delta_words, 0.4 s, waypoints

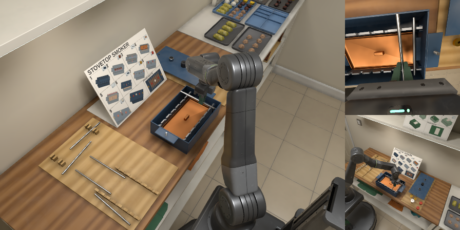R 201 928 909, 0 100 0, 56 0 83, 7. Base. Camera 1036, 5 75 66, 100 -7 0

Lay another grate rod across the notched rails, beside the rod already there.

R down 13 close 7 B500500500
